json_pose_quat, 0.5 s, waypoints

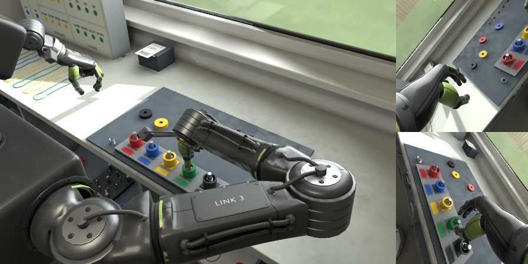R 406 -74 81, 0 -1 -100, 77 64 -1, 30, tips 15 24 124, 24 69 125, 6 69 125, -10 41 59, -22 40 54. L 408 320 158, -1 0 -100, -94 34 1, 31, tips 15 -24 124, 24 -70 125, 6 -70 125, -10 -40 66, -21 -39 60. Base. Camera -62 -485 709, 59 48 -65, 61 -79 -2
{"right": {"position": [0.406, -0.074, 0.081], "rotation": [0.000, -0.423, -0.906, 0.003], "gripper": 0.030, "thumb": [0.015, 0.024, 0.124], "index": [0.024, 0.069, 0.125], "middle": [0.006, 0.069, 0.125], "ring": [-0.010, 0.041, 0.059], "little": [-0.022, 0.040, 0.054]}, "left": {"position": [0.408, 0.320, 0.158], "rotation": [0.007, 0.574, -0.819, -0.003], "gripper": 0.031, "thumb": [0.015, -0.024, 0.124], "index": [0.024, -0.070, 0.125], "middle": [0.006, -0.070, 0.125], "ring": [-0.010, -0.040, 0.066], "little": [-0.021, -0.039, 0.060]}, "base": [0.000, 0.000, 0.000]}

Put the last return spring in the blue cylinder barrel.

{"right": {"position": [0.383, 0.122, 0.098], "rotation": [0.000, -0.448, -0.894, 0.003], "gripper": 0.031, "middle": [0.006, 0.070, 0.126], "ring": [-0.010, 0.040, 0.065], "little": [-0.021, 0.039, 0.060]}, "left": {"position": [0.408, 0.321, 0.158], "little": [-0.021, -0.039, 0.059]}}
